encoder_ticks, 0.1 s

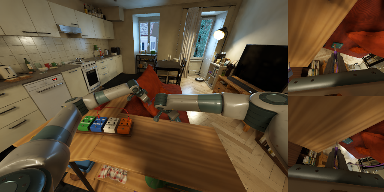R joints 98 -1 -103 91 -119 91 -52, 687 77 189, 60 -21 -77, 50 85 16, 12. L joints 73 51 -66 97 65 -65 11, 775 292 189, 59 -22 -78, 52 84 15, 12. Torso joints 675. Base. Head 25 29. Camera 138 42 646, 78 37 -50, 43 -90 0
3167,2035,871,3080,697,3088,1453,12,2874,2623,1293,3153,2785,1307,2170,12,675,0,0,2048,2337,2384

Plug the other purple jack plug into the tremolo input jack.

3215,2022,795,3143,600,3120,1442,0,2803,2697,1343,3242,2682,1453,2318,0,676,0,0,2048,2337,2384
